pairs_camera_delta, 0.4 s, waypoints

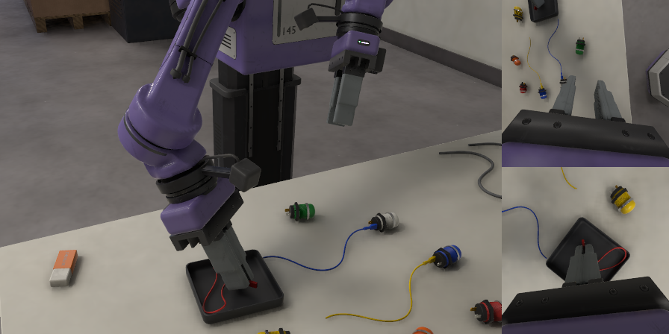R -16 134 641, 41 87 28, -39 44 -81, 3. L 138 -77 806, -19 98 4, -8 -5 100, 33. Camera 1302, 1 -88 -48

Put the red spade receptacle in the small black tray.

R: position x=+0 y=+1 z=+0 grip=+16 | L: position x=+0 y=+0 z=+0
